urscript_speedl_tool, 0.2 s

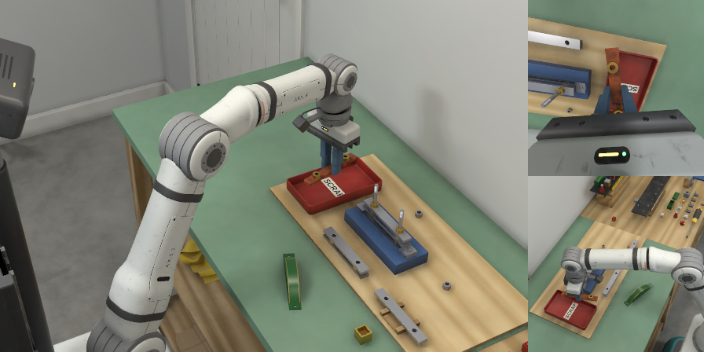R 135 1044 1372, 0 100 -1, -67 1 74, 19. Base. Camera 1154, -1 62 79, 100 1 0

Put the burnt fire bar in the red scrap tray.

speedl(in_tool([0.002, 0.096, 0.081, 0.00, -0.01, 0.77]), a=5)
rq_move(255)
set_base([0.000, 0.000, 0.00])
